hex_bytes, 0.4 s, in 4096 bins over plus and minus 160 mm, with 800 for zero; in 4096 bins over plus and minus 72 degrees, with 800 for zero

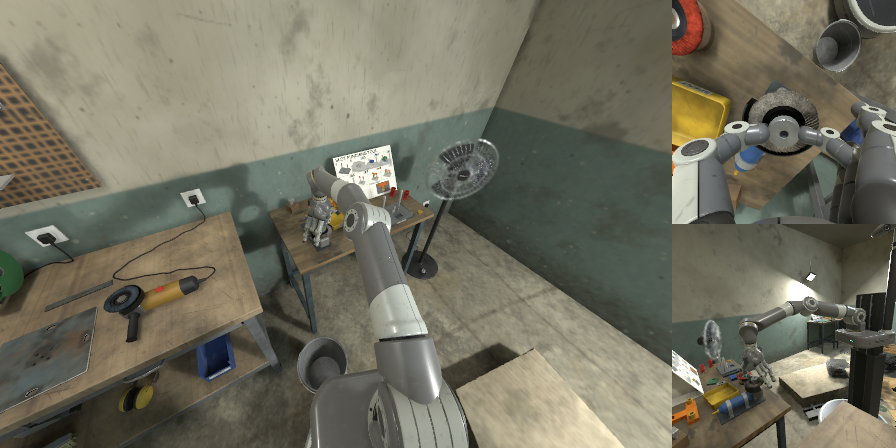R -69 754 789, 0 100 0, -49 0 -87, 33, tips 0 -29 157, 30 95 176, 0 27 160, -30 101 174. Base. Head -8 43. Camera 876, 0 68 74, 100 0 0

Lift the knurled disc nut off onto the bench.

7FF7FA72A8018017CAE18800800800800800800800800800800800800800800800800800
